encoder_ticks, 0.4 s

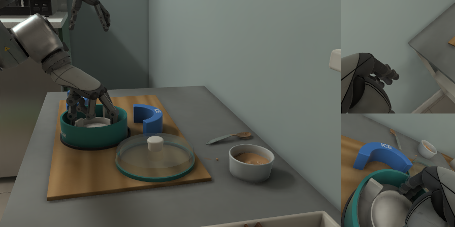R joints 118 54 -118 131 64 -69 130, 596 -125 797, 2 3 -100, 92 -39 1, 83, tips 11 6 135, 25 106 136, 6 105 135, -11 47 60. L joints 59 98 -31 129 87 -78 52, 541 389 956, 0 0 -100, -100 0 0, 104, tips 9 10 133, 25 -112 135, 6 -113 135, -11 -113 131. Torso joints 459. Base. Camera 696 -894 1118, 11 93 -36, 99 -11 2
3391,2658,709,3538,2772,1263,3530,83,11,6,135,25,106,136,6,105,135,-11,47,60,2720,3167,1691,3513,3040,1161,2642,104,9,10,133,25,-112,135,6,-113,135,-11,-113,131,459,0,0,2048

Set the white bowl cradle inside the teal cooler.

3401,2641,713,3572,2774,1252,3566,68,6,14,134,25,95,138,7,88,134,-11,46,60,2717,3170,1691,3515,3039,1165,2643,104,9,10,133,25,-112,135,6,-113,135,-11,-113,131,461,0,0,2048
